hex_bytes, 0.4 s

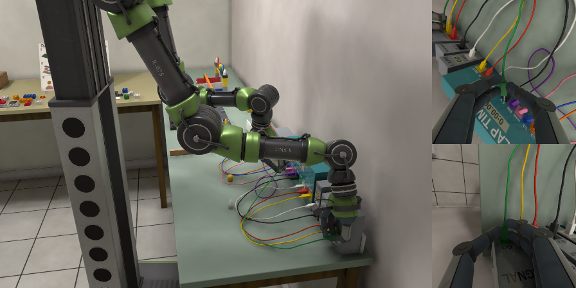R 298 670 801, -7 98 19, -30 -21 93, 4, tips 0 -10 144, 12 11 147, -12 11 147. L 192 617 1078, 42 86 -28, -58 49 65, 5, tips 0 11 145, 12 -11 147, -12 -11 147. Base. Camera 1508, -1 44 90, 100 2 0

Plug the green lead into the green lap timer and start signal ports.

80182077F7FF7F281CF8C80073284E8008BB8318008B28357DA7FD8267CC84B8A9FFF8008008008008008008008008007FD8007FD
